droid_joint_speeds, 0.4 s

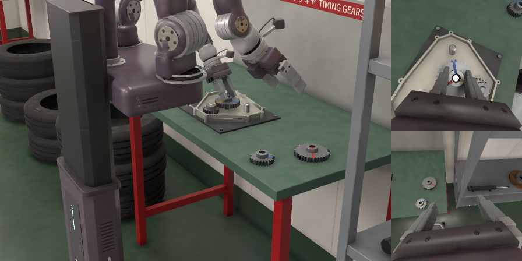R joints 64 -16 36 145 110 36 6, 277 -345 336, 67 -12 -73, 3 -98 19, 94. L joints 26 60 48 38 47 52 44, 510 262 73, 16 -57 -81, -97 -26 -1, 37. Torso joints 888. Base. Camera -604 -1395 797, 46 79 -40, 86 -51 -1

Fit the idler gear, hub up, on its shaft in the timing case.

[0.00, 0.00, -0.02, 0.01, -0.02, 0.00, 0.02, 0.00, 0.00, 0.10, -0.09, 0.02, 0.02, -0.02, -0.03, 0.72, -0.003, 0.000, 0.000, 0.000]
